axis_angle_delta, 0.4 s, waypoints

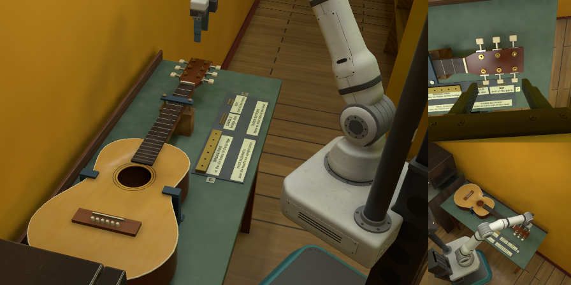R 652 -7 239, 0 0 -100, 47 -88 0, 75. Base. Camera -342 1083 940, 51 -61 -61, -74 -67 5

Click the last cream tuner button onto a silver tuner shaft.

position: -0.3 0.0 0.2; rotation: 0.07 1.00 0.03 0.2; gripper: 10.0
base: 0.0 0.0 0.0
